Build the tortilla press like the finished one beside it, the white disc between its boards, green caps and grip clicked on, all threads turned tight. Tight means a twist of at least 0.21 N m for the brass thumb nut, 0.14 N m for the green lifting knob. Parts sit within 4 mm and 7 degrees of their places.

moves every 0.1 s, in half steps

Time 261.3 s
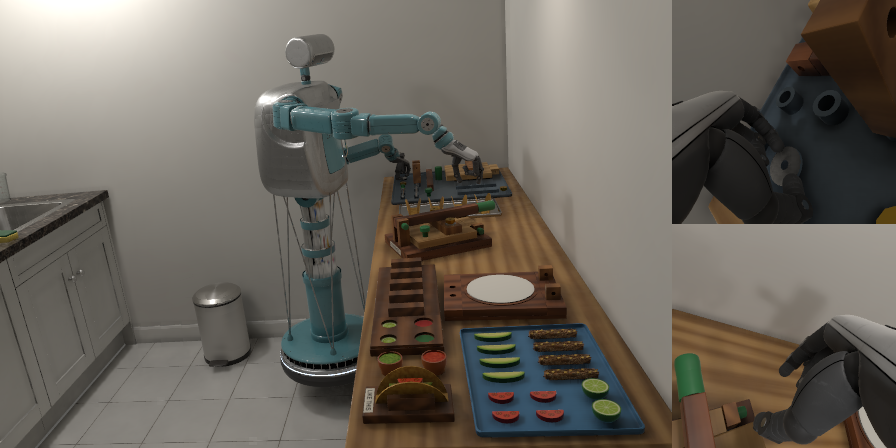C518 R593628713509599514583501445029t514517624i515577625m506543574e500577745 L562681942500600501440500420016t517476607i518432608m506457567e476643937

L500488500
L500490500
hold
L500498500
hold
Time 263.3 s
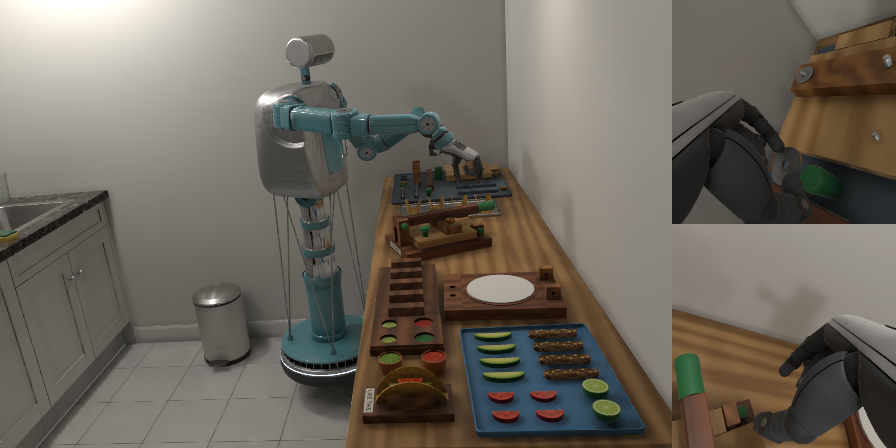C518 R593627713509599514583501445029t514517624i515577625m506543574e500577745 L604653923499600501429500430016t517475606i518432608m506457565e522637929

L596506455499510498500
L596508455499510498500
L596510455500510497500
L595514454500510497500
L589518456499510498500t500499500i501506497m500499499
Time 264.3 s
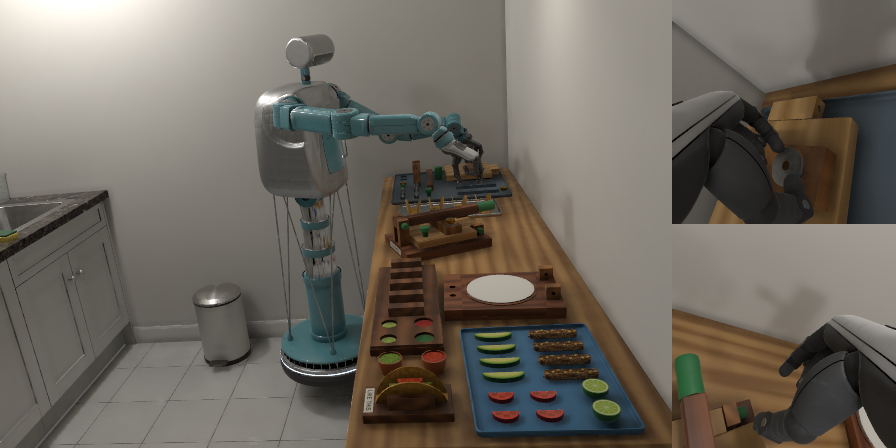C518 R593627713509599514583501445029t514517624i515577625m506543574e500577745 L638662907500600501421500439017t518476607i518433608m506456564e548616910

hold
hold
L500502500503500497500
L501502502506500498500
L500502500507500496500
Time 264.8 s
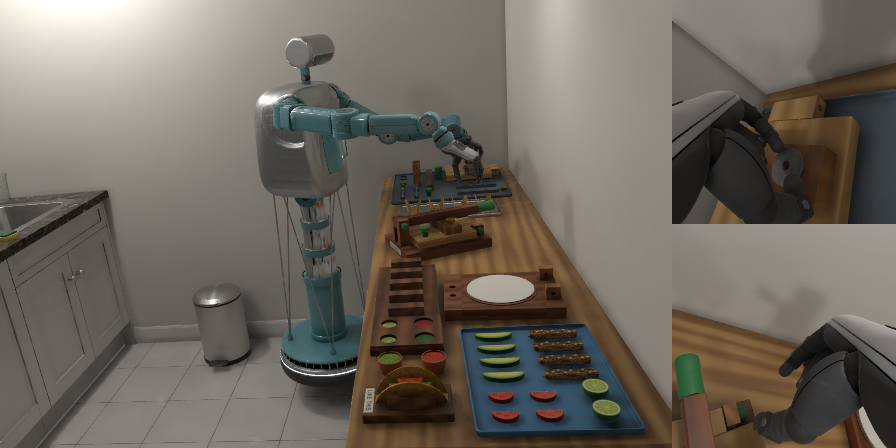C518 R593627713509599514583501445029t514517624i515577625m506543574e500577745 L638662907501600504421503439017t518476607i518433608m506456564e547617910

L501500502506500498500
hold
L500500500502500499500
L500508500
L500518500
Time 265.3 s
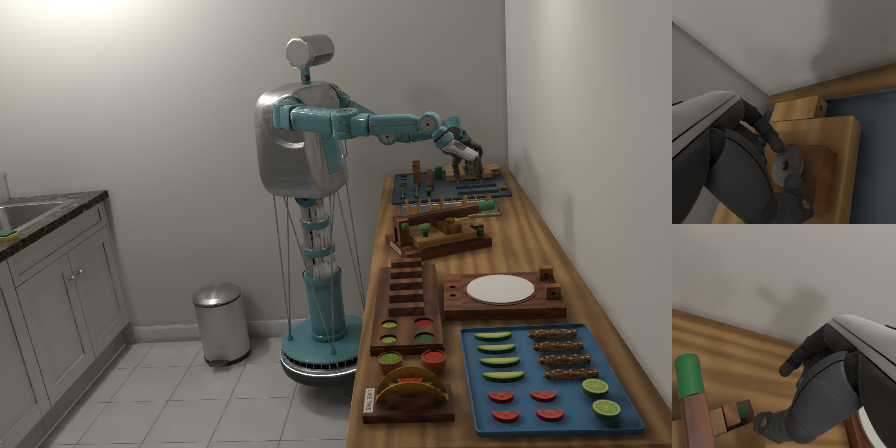C518 R593627713509599514583501445029t514517624i515577625m506543574e500577745 L638664907503600506421506439017t518476607i518433608m506456564e547618910

L500520500
L500518500
L500512500
hold
hold
Lt499498499i500504499
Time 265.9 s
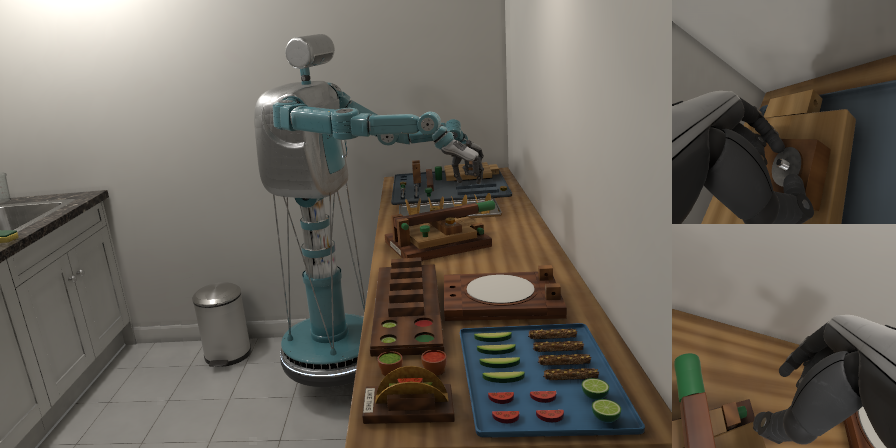C518 R593627713509599514583501445029t514517624i515577625m506543574e500577745 L638667907503600506421506439017t518476607i518433608m506456564e547618910

Lt500499500i500501500
Lt500501500i500499500
Lt500502500i500499500
Lt500503500i500498500
Lt500503500i500497500
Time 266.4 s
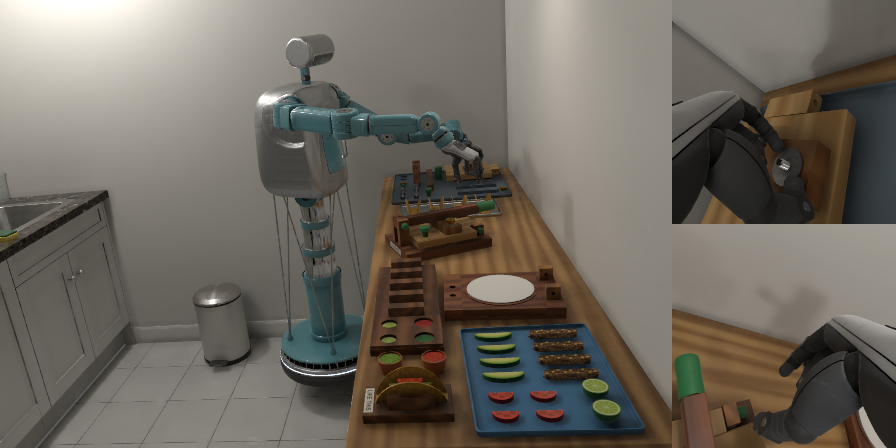C518 R593627713509599514583501445029t514517624i515577625m506543574e500577745 L638667907502600506421506439019t517478607i517431608m506456564e547618910

Lt499506500i499493499m500500502
Lt498508500i499493499m500501505
Lt496507500m500500506
Lt498506500m500500506
Lm500500505
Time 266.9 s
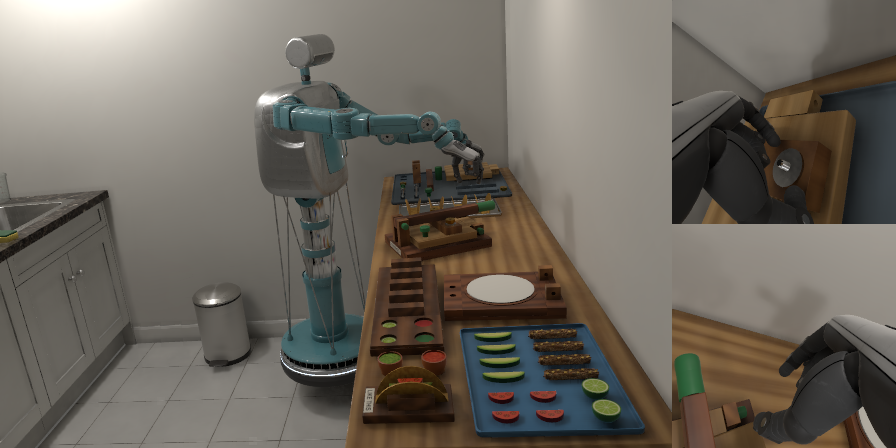C518 R593627713509599514583501445029t514517624i515577625m506543574e500577745 L639666907503600506421506439030t514485607i516424607m506456571e547618910

Lm500500504
Lt501501499
hold
hold
L497484500t502500499
L491464502
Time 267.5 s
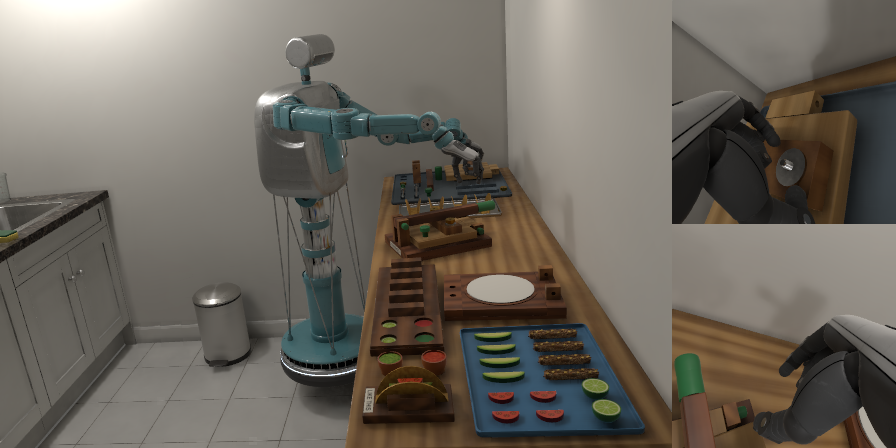C518 R593628713509599514583501445029t514517624i515577625m506543574e500577745 L638664907502600506421506439030t516485607i516424607m506456574e547618910

L472448511t501498499
L449444518
L439442522
L441446520
L452460515e481516530
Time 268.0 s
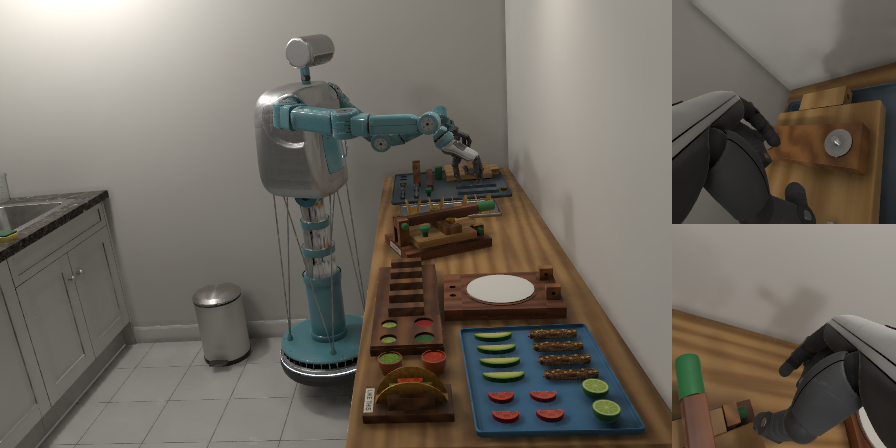C518 R593627713509599514583501445029t514517624i515577625m506543574e500577745 L625650912503600506421506439028t516483607i516424607m506456574e539626918

L468472512
L484486506
hold
hold
hold
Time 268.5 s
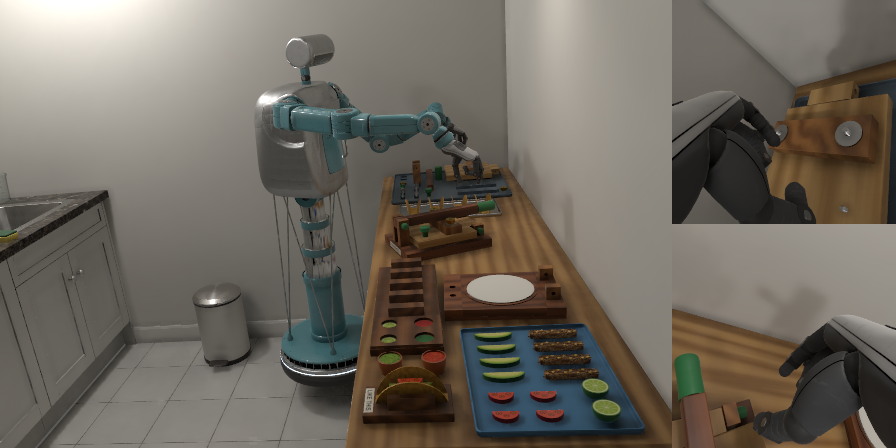C518 R593628713509599514583501445029t514517624i515577625m506543574e500577745 L622647913503600506421506439028t516483607i516424607m506456574e538627921

B497498502
B488492508
B476485517
B465477526
B457472532
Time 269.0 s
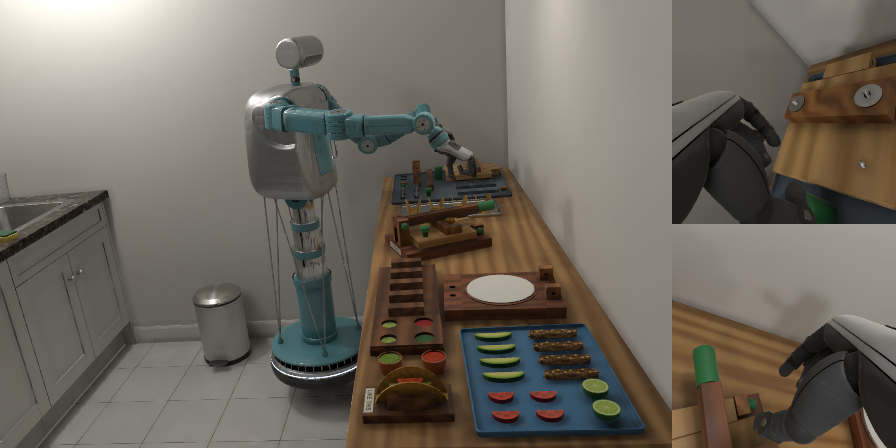C518 R588627718508599514587501450029t514517624i515577625m506543574e495577744 L605648920502600506425505434028t516483607i516424607m506456574e524627922

B453469535
B452468535
B454469533
B460474529
B469480523
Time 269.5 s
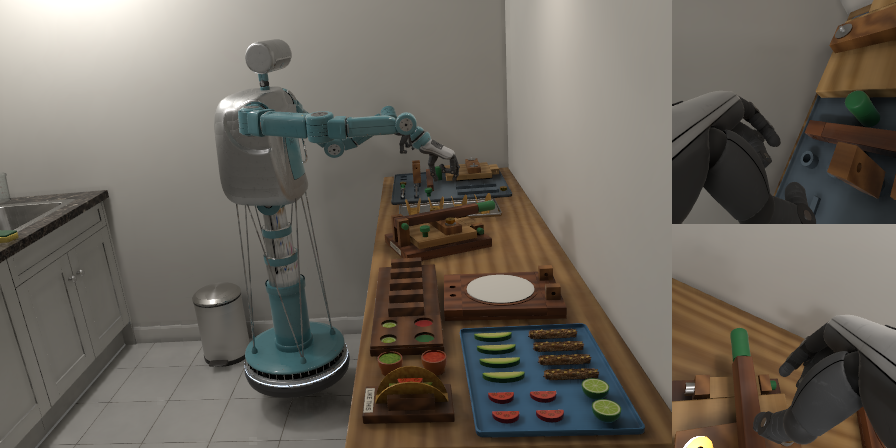C518 R575627727506599515592500461029t514517624i515577625m506543574e480577741 L567647929502600506434506425028t516483607i516424607m506456574e486627921

B481487515
B493495506
hold
L504502502
hold
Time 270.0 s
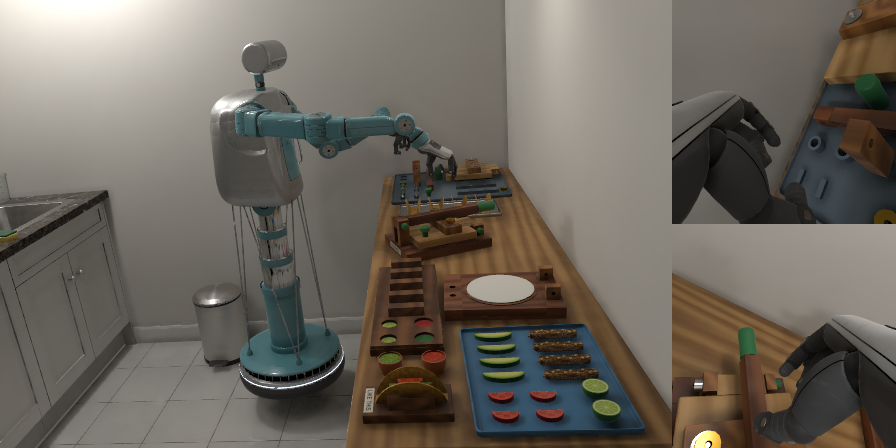C518 R575628729505599515593501463029t514517624i515577625m506543574e477577741 L563648930501600506435506424028t516483607i516424607m506456574e479627920

hold
hold
hold
hold
hold
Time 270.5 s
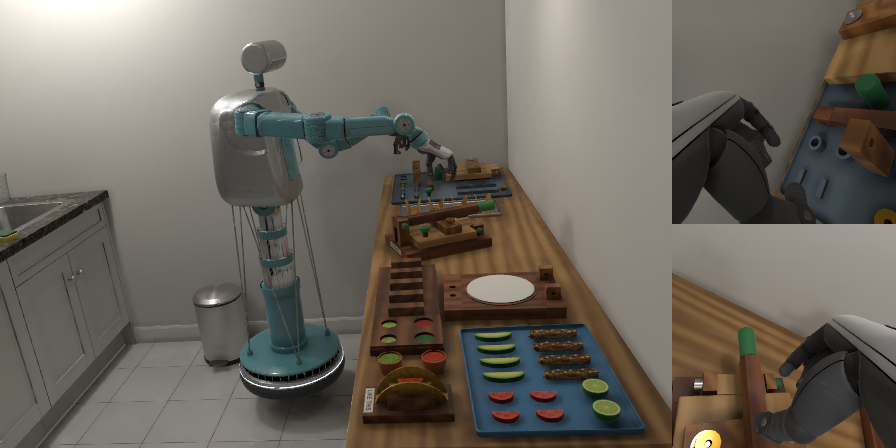C518 R574627729506599515593501463029t514517624i515577625m506543574e477577741 L563647930501600506435506424028t516483607i516424607m506456574e479627920

R500502500
R500512500e500512497 L500512500e501516483
R501528502e501530492 L500530500e501540467
R502542499e499542487 L502542499e504554462
R502542499e498544483 L502540499e505554463
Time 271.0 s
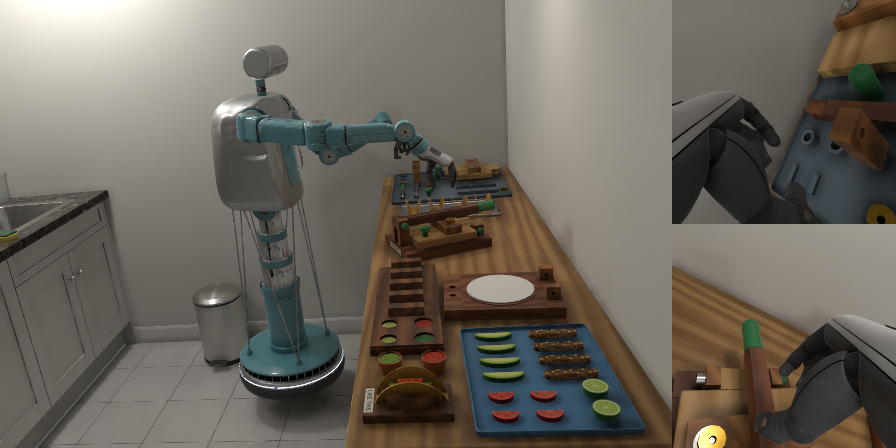C518 R575634729505599515593501463029t514517624i515577625m506543574e477583739 L563654930501600506435505424028t516483607i516424607m506456574e479634915

R499528498e497534484 L500528500e505542463
Re496516490 Le504524465
hold
hold
hold
hold
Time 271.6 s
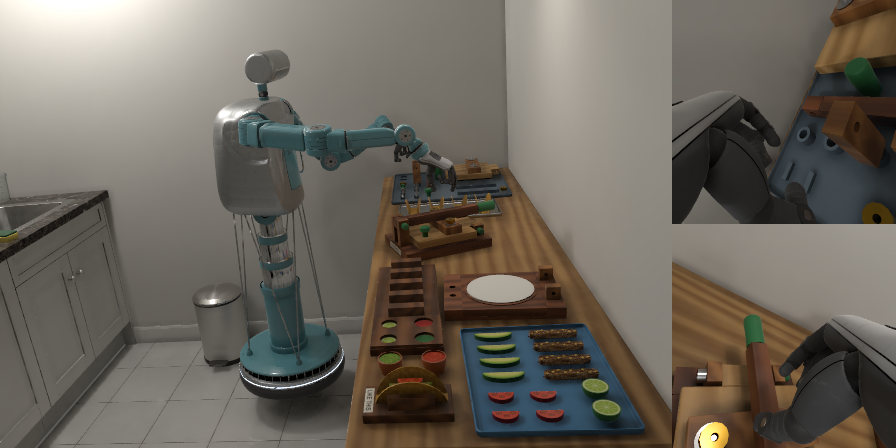C518 R574637729506599515593501463029t514517624i515577625m506543574e477587737 L562656930501600506435506424028t516483607i516424607m506456574e479640909

hold
R500500500 Lt500501503i500497505m500501503
Lt501508512i501489514m499497521
Lt501518516i503478517m499478541
Lt499525513i506477511m500452546
Lt499521506i506484504m501448531
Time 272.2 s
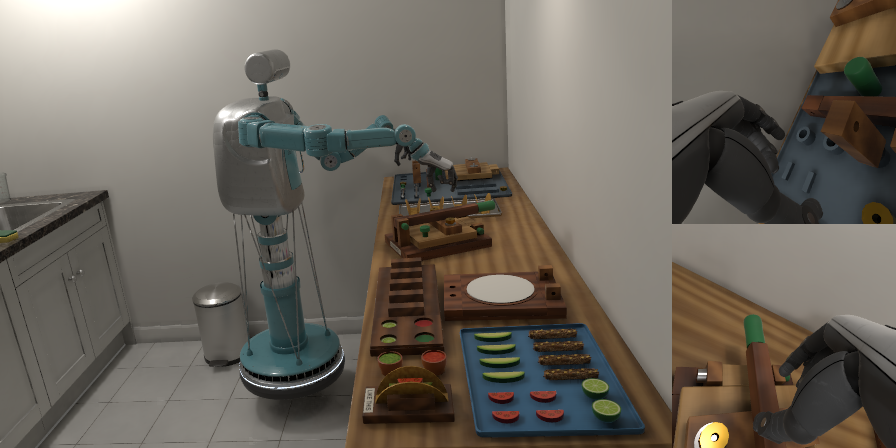C518 R574637729506599515593501463029t514517624i515577625m506543574e477587737 L562656930501600506435506424064t517500622i519402624m505438614e479640909

Lt499511501i505493500m501456511
Lt499505499m501476501
Li501499500
hold
L499502498t499493501i500502501m500502500
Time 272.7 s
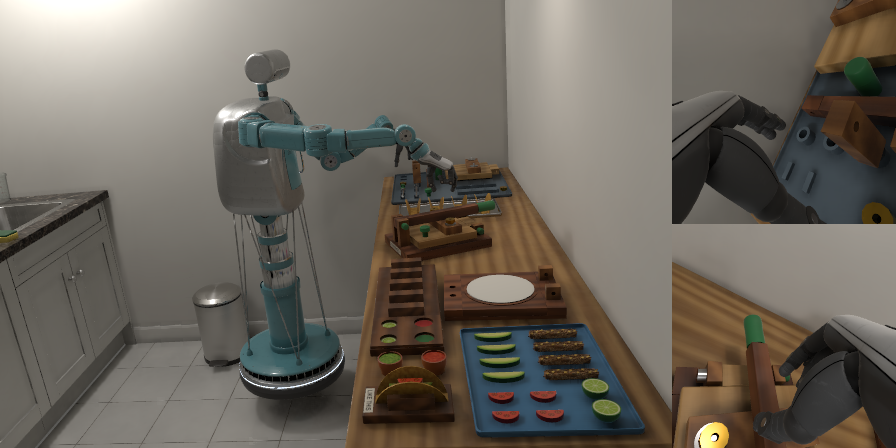C518 R574637729506599515593501463029t514517624i515577625m506543574e477587737 L562656930501600506435506424096t516512623i524394624m506394625e479640909

L495514483497498500500t500487501i500508501m500509500e493504504
L490530464496496501500t500484501i500512501m500512500e488508511
L485546447493494501500t500487500i500512500m500512500e483512515
L483558438491492502500t500487500i500511500m500512500e483512515
L488556452493494501500t500486500i500511500m500512500e485508516
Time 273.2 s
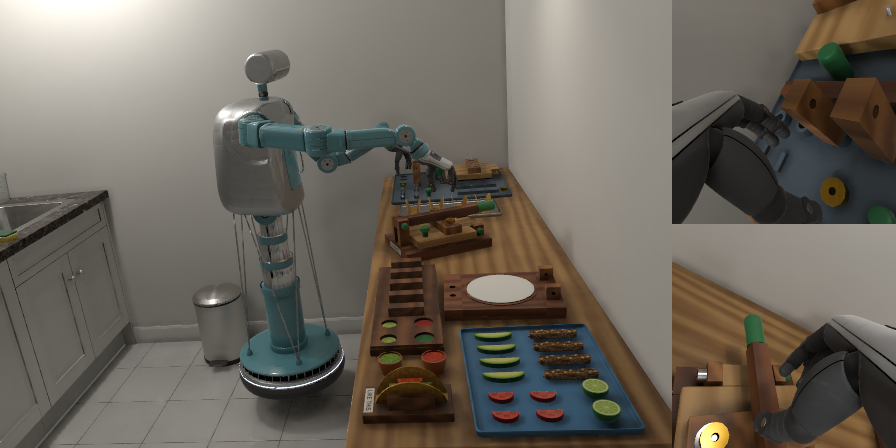C518 R574637729506599515593501463029t514517624i515577625m506543574e477587737 L560665920500600502438502421070t515493624i524409625m506408625e476642911

L493550480496496501500t500487500i500512500m500512500e488506511
L499530496t500495500i500511500m500512500
Lt500497500i500506500m500506500
Lt500498500i500505500m500505500
Lt500499500i500501500m500501500
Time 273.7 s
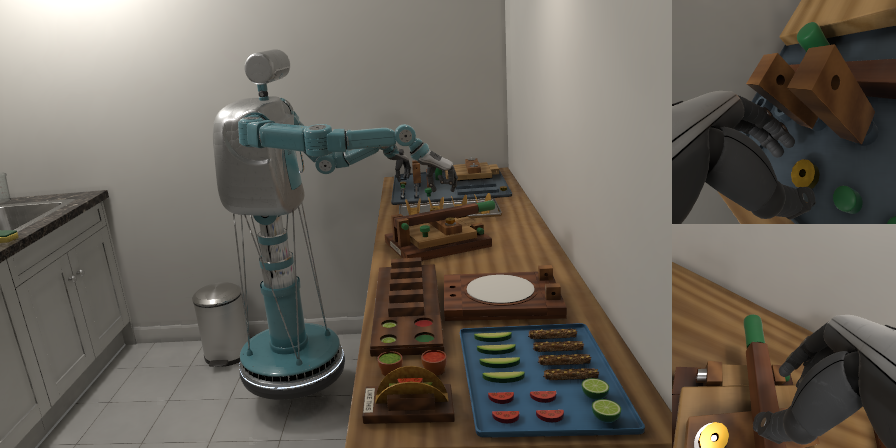C518 R574637728506599515593501463029t514517624i515577625m506543574e477587737 L559672917500600500440500420044t515482624i524423626m506423625e475643912

Lt500495499i500503499m500503499
L500502500t500499500i500502500m500502500
L499512498t500498500i500502500m500502500
L499526498500502500500t500501500
L499530498t500501500
L499526498
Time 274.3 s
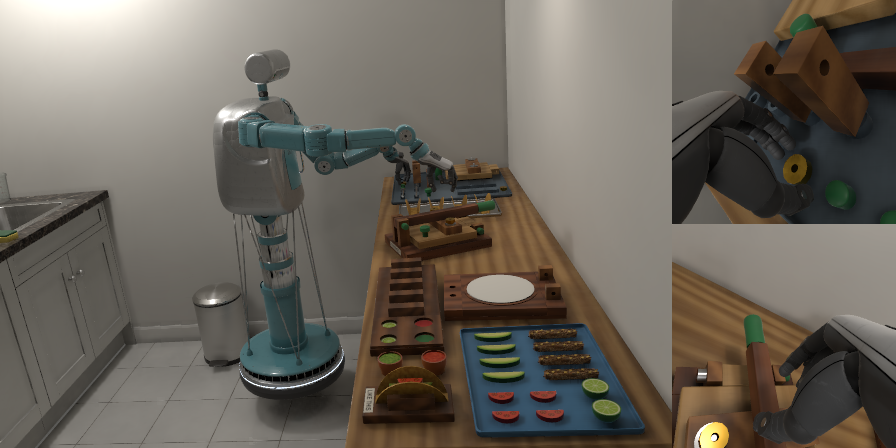C518 R574637729506599515593501463029t514517624i515577625m506543574e477587737 L559676917500600500439500421039t515480624i523426625m506425625e473644912

L500516500
hold
hold
Lt500499500i500502500m500502500
Lt500496500i500505500m500505500
hold
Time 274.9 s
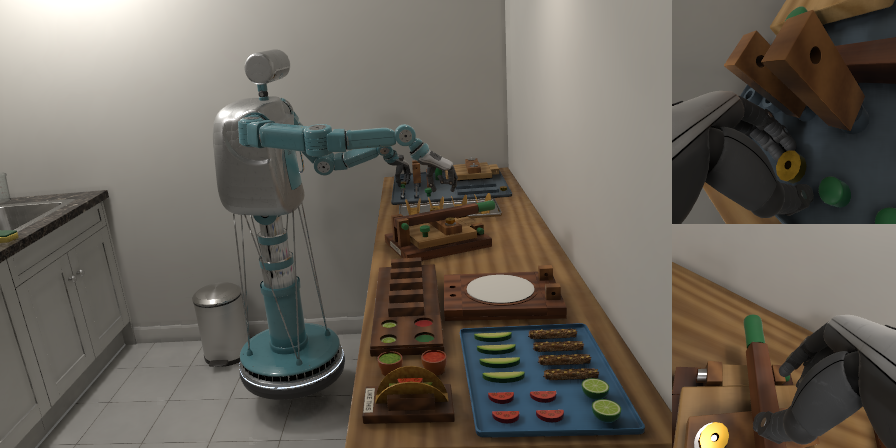C518 R574637729506599515593501463029t514517624i515577625m506543574e477587737 L559678916500600500439500421035t515479624i524429625m506429625e473644912

Lt500496500i500505500m500505500
Lt500497500i500505500m500505500
Lt500497500i500505500m500505500
Lt500497500i500505500m500505500
Lt500497500i500505500m500505500
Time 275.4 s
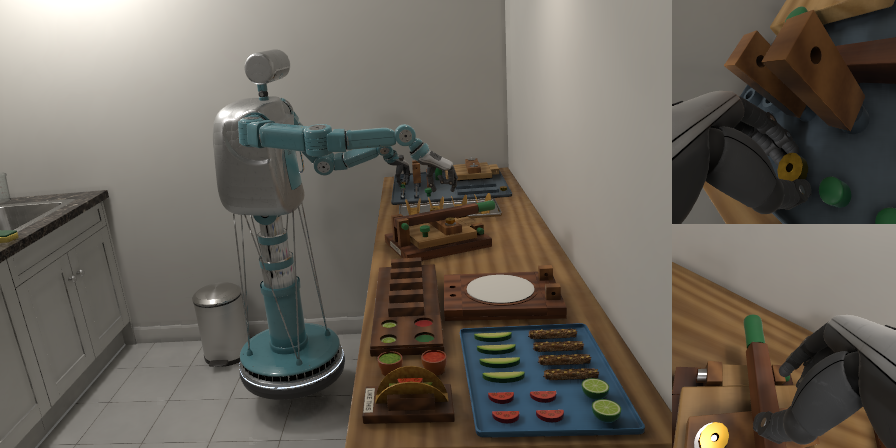C518 R574637729506599515593501463029t514517624i515577625m506543574e477587737 L559678917500600500439500421025t516475624i524435626m506435626e473644912

Lt499501500i500505500m500501500
Lt500498499i500501499m500501499
Lt500492499i500502499m500503499
Lt501488498i499503499m500504498
Lt501491499i499502500
